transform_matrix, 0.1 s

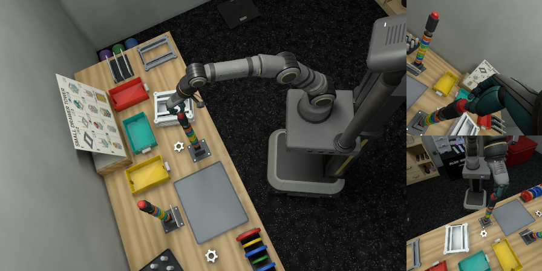R 596 168 1205, 0 0 -100, 96 30 0, 6, tips 13 31 105, 17 49 105, 3 48 105. Base. Camera 272 672 2268, 19 -35 -92, -98 -11 -16
matrix: -0.295 0.955 -0.004 0.596 0.955 0.295 -0.001 0.168 0.001 -0.004 -1.000 1.205; gripper: 0.006; thumb: 0.013 0.031 0.105; index: 0.017 0.049 0.105; middle: 0.003 0.048 0.105
base: 0.000 0.000 0.000

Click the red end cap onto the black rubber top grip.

matrix: -0.295 0.955 -0.004 0.596 0.955 0.295 0.000 0.168 0.001 -0.004 -1.000 1.204; gripper: 0.000; thumb: 0.012 0.036 0.105; index: 0.017 0.045 0.105; middle: 0.003 0.043 0.105
base: 0.000 0.000 -0.001
